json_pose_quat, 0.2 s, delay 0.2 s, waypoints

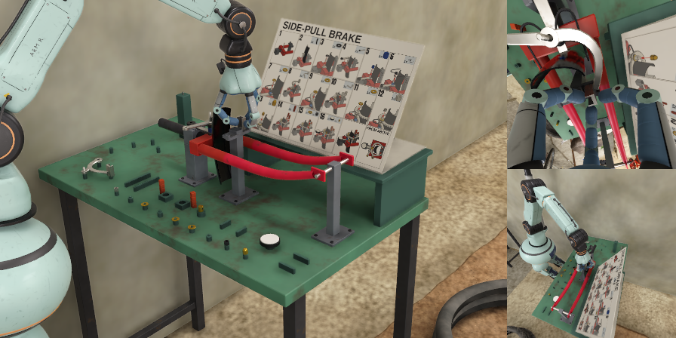R 439 -298 183, 6 -1 -100, 49 -87 4, 20, tips 0 -19 132, 17 10 133, -14 8 132. Base. Camera -912 -1121 826, 78 46 -43, 50 -87 -3
{"arm": {"position": [0.439, -0.298, 0.183], "rotation": [0.014, 0.967, 0.254, 0.026], "gripper": 0.020, "thumb": [0.000, -0.019, 0.132], "index": [0.017, 0.010, 0.133], "middle": [-0.014, 0.008, 0.132]}, "base": [0.000, 0.000, 0.000]}

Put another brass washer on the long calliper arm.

{"arm": {"position": [0.439, -0.298, 0.187], "gripper": 0.019, "thumb": [0.000, -0.018, 0.132], "index": [0.015, 0.008, 0.132], "middle": [-0.015, 0.009, 0.132]}}
